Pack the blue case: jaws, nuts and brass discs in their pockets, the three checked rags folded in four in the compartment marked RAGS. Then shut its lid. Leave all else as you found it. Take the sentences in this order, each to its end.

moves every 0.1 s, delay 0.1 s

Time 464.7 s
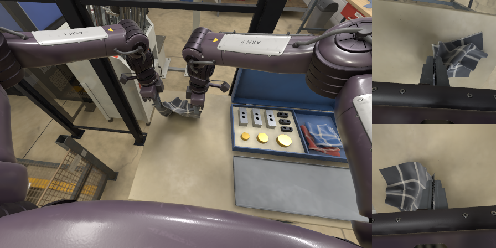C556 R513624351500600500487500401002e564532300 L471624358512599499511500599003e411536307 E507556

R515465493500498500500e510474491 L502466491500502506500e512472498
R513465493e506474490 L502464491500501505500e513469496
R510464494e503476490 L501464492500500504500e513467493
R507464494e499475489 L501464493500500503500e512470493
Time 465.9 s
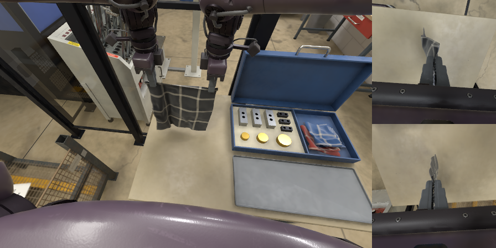C556 R521592347500600500488500401002e568508289 L471592353500600500512500599003e420507299 E507556

hold
hold
hold
hold
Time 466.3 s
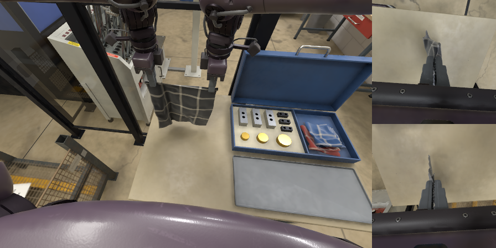C556 R521592347500600500488500401002e568508288 L471592353500600499512501599003e420507299 E507556

R500500499
hold
hold
hold
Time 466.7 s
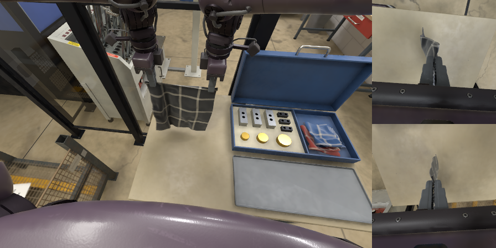C556 R520592347500600500488500401002e568508289 L471592353500600500512500599003e420507299 E507556

R501499498
hold
hold
hold
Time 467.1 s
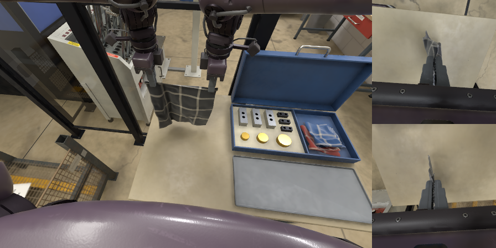C556 R521592347500600500488500401002e568508289 L471592353500600500512500599003e420507299 E507556

hold
hold
hold
hold
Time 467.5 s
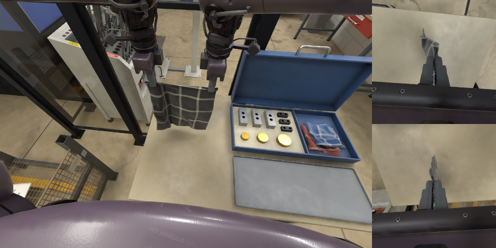C556 R521592347500600500488500401002e568508289 L471592353500600500512500599003e420507299 E507556

hold
hold
hold
hold
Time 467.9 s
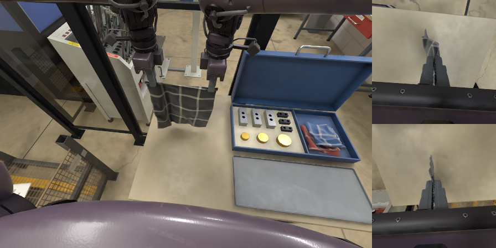C556 R521592347500600500488500401002e568508289 L471592353500600500512500599003e420507299 E507556

hold
hold
hold
hold
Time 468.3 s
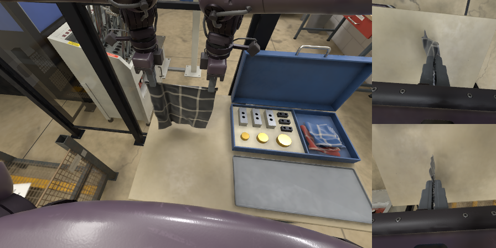C556 R521592347500600500488500401002e568508289 L471592353500600500512500599003e420507299 E507556

hold
hold
hold
hold
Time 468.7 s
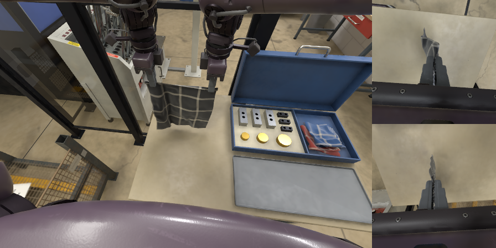C556 R521592347500600500488500401002e568508289 L471592353500600500512500599003e420507299 E507556

hold
hold
hold
hold
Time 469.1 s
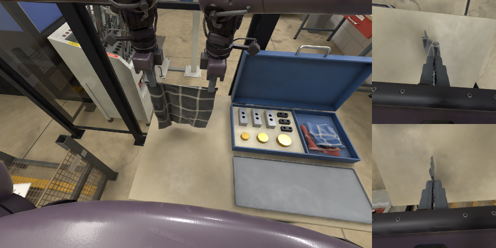C556 R521592347500600500488500401002e568508289 L471592353500600500512500599003e420507299 E507556

hold
hold
hold
hold
hold
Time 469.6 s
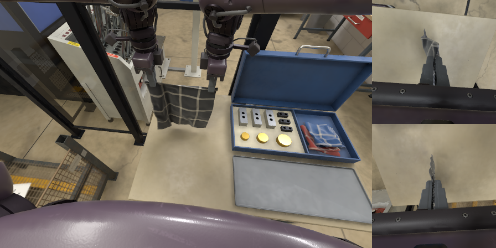C556 R521592347500600500488500401002e568508289 L471592353500600500512500599003e420507299 E507556

hold
hold
R501502497 L500502497
R501505495 L500506494501500500500
R501510492501500500500 L499511492502500500500
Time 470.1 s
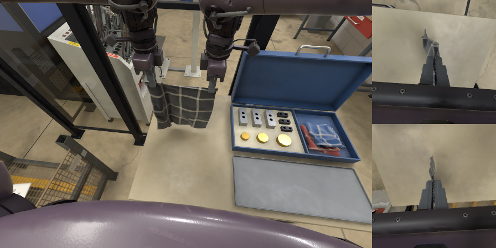C556 R521594346500600500489500401002e569508289 L471593352500600500512500599003e419508299 E507556

R501515489502501500500 L498515489503500500500
R501520485503500500500 L497520485503501500500
R501522482503500499500 L497523482503501500500
R500523479503500499500 L496524480504500500500
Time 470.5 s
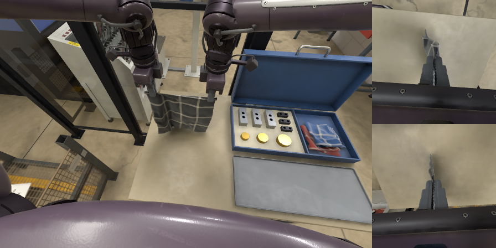C556 R520602341500600504488504401002e574511289 L470602347500600505513495599003e413512298 E507556

R500523478504500499500 L496524478504500500500
R499524476504500499500 L496523477503500500500
R499523476503500500500e506507502 L496522477503500500500e491507499
R500522476503500500500e503506502 L496523476503499500500e492507499
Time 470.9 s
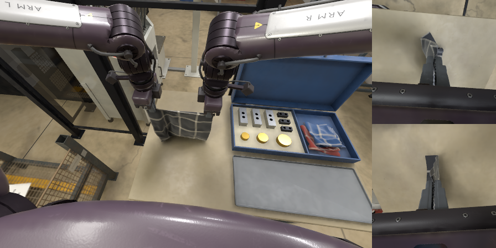C556 R519613331501600509488509401002e579515290 L469613337501600510513490599003e407516297 E507556

R500522476503501499500 L496523476503499500500e492510500
R500523475503501499500 L496523476503500500500e491519503
R499523476503500499500 L496522476504500500500e490520503
R499523476503500499500 L496522476504500500500e492520503
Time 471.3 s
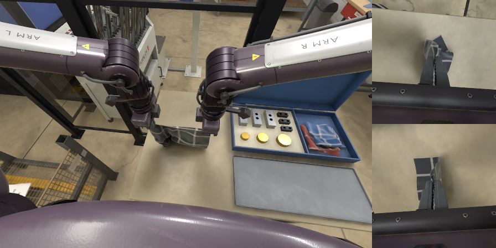C556 R518623321501599514488514402002e579518292 L467623327502599515512485598003e402522298 E507556

R499522475503500499500 L496523476503500501500e493523505
R500522475503500499500 L496523476503500501500
R500522475503500499500 L496522476503500500500
R499522474 L496521475e496522503
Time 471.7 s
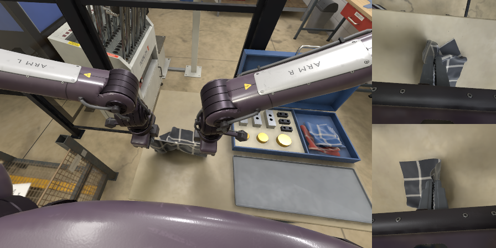C556 R517633311502598519488519403002e577523295 L466633317503598519512480597003e399531299 E507556

R499521474 L495521474e496524503
R499521474 L495521474e498522503
R500521473 L496520474e498526503
R500520472 L496520473
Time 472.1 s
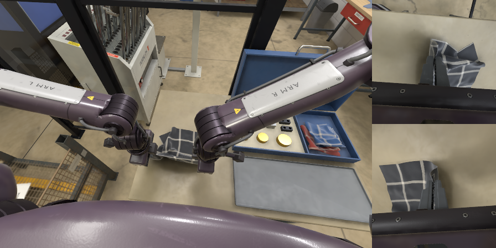C556 R515642300502598519488519403002e572529299 L465642306503598520512480597003e397541300 E507556

R499520472 L495520472e498523502
R499520472 L495519472e498524500
R500518472499500499500 L496518472499500501500e501521501
R500515473498500499500 L496516474498500501500e501517500
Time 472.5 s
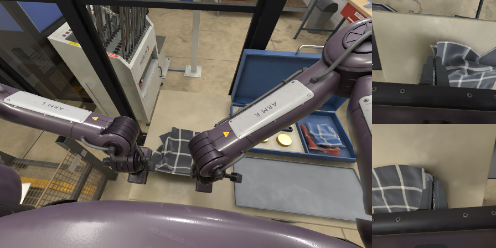C556 R514650288502598519488519403002e565536302 L463650294503598519512481597003e397551300 E507556

R500513476498500500500 L496513477498500501500e500517498
R501511480498500500500 L497511480498500501500e499519495
R501508484498500499500 L497508484498500502500e498515498
R501505488 L497506489e500508500
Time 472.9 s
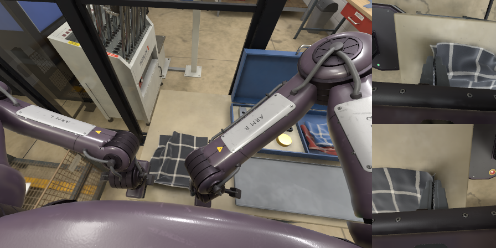C556 R513655279501599515488515402002e560542303 L462656286502599516512484598003e396558299 E507556

R502504492499500499500 L498504493499501501500e501502500
L499502496
L499500498500500501500
L499500499
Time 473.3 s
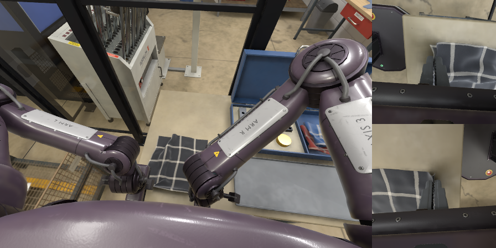C556 R513656277501599514487514402002e559543303 L462657284502599515512485598003e397559299 E507556

R503500499
hold
R503499501 L499499501
R504497503499499499500 L500496503499500501500
R504493507 L501492506498500501500
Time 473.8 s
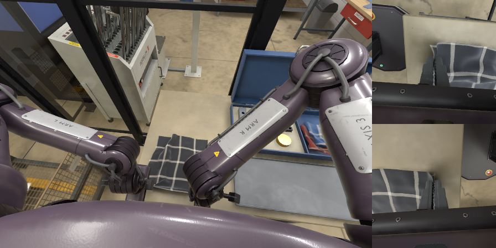C556 R513656278501599514488514402002e560543303 L462656284502599515512485598003e397558300 E507556

R505489511498500500500 L502489510498500501500
R505486515497500500500 L503485515497500502500
R505483518496499499500 L503482518496500502500
R506481521495499499500 L504480521495500501500
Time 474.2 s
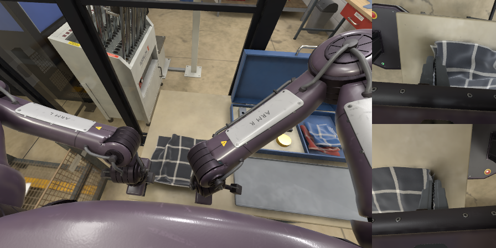C556 R514651283501599510488510401002e568537301 L463651290501599511512489599003e397553300 E507556

R506480523495500500500e521480491 L504480522495500501500
R506480523495500500500 L504480523495501502500
R506479522495500500500 L505480523495501501500e507484504
R506480523495500500500 L505480523495500501500e509476505
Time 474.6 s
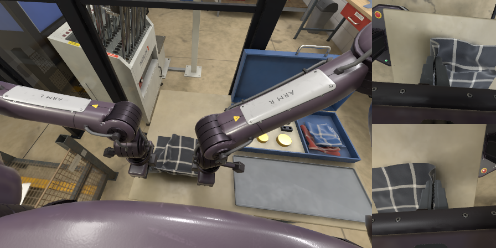C556 R516642293501600503489503401002e576529297 L465642300500600503513497599003e397546300 E507556

R507481523495500500500 L505481523495500501500e509478505
R507489524494500501500 L505489523494500501500e513484507
R506500524493500501500 L505500524493500501500e517488510
R506510523493500500500 L505510524493500502500e519497513
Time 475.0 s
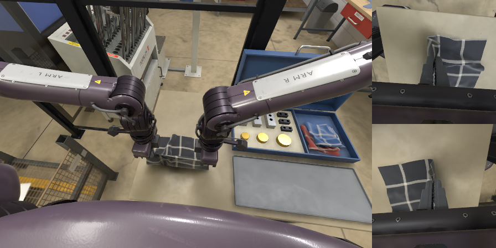C556 R518636304499600494489494401002e580527296 L467637310499600494512506599003e402539304 E507556

R506517522493500500500 L505517522493500501500e519506513
R505519521493500501500 L504521520493500501500
R505520520493500501500 L504521519493500501500
R506520520493500501500 L504521519493500501500
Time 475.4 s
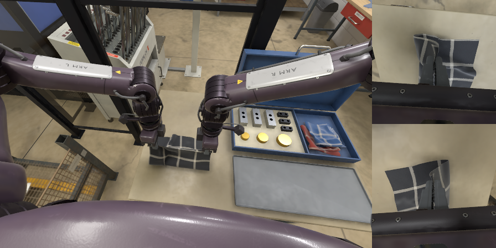C556 R520643314498598483489482402002e576533298 L469644320498598482512518598003e411542309 E507556

R506520519493500501500 L504521519493500501500
R505520519493500500500 L503520519493500502500
R505519519494500500500e479524507 L503520518494500502500
R504515515495500500500e484524506 L503517514495500501500
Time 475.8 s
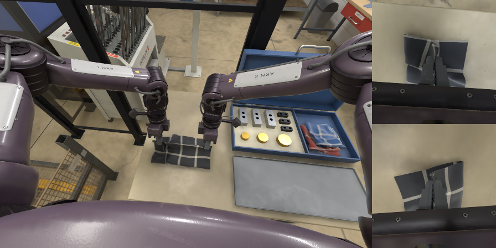C556 R522652323497596471489471405002e569542301 L471653329496596471512529595002e422548313 E507556

R503510508497500500500e488516504 L502512508
R502507505499500500500 L501509505499500501500
R502505503499500500500 L500508502
R502504502e494510501 L500506502499500500500
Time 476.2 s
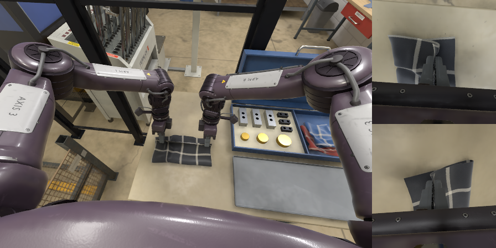C556 R522657327496594467489467406002e566547302 L472659333495594467512533594002e428552315 E507556

R502503502e496511501 L500505502
R502502501499500500500e495508501 L500504501
R501501500e494505501 L500502500500500501500
R501501499 L499501499
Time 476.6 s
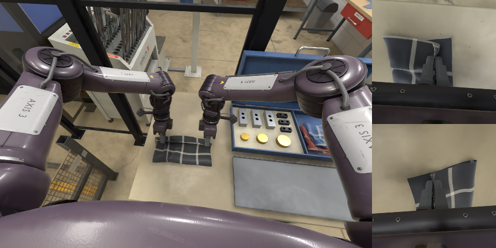C556 R523658329496594466489466407002e565550302 L472661334496594466512534593002e430553315 E507556

hold
hold
hold
R500500499501500499500 L498500499501500500500
R500500500503500499500 L498499500503500500500
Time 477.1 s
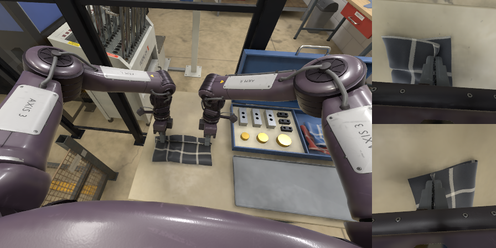C556 R523658329496594466489466407002e565550302 L472661334495594466512534593002e429553315 E507556

R499500501505500499500 L497497500505500500500
R499500502506501499500 L497496499506500500500
R499499501505500500500 L497496499505499499500
R500499501504500500522 L498497499504499499522
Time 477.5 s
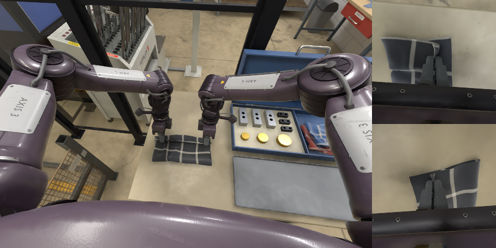C556 R522659330497596473488473404002e567549302 L472660334496596473512527596002e424551314 E507556

L499498499502500500500
hold
hold
hold
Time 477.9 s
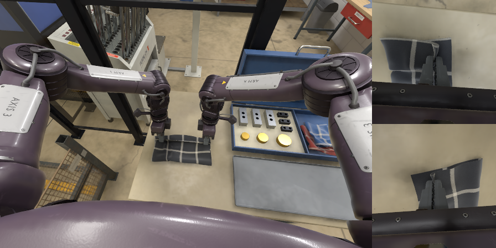C556 R522659330497597475488475404006e568549302 L471659335497597475511525596017e423551314 E507556

hold
hold
L501499499
hold
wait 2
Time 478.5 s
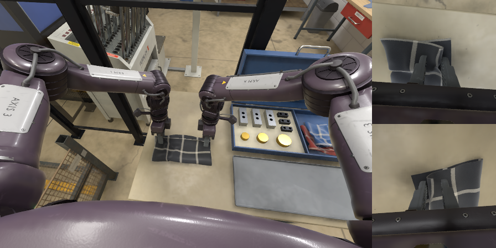C556 R522659330497597476488475404024e568549302 L471659335497597475511525596024e423551314 E507556

R501499499501500500500 L500499499502500500500
R501500500503500499505 L500499500504500500505
R500500501506500499500 L501499501506500499500
R500500501509500499500 L501500502508500499500
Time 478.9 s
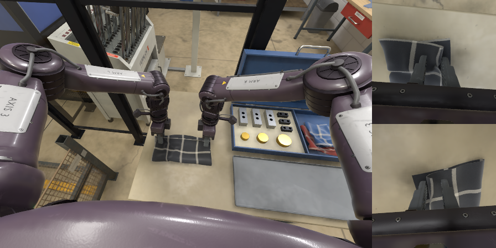C556 R522659331498598480488480403025e569548302 L471659335498598481512520597024e421550313 E507556

R502501502512500499500 L500500503511500499500
R502501504513500499504 L501500504514500498504
R502500507512500499500 L501499506513500498500
R501500509511500499504 L500499507511500499504e496495498
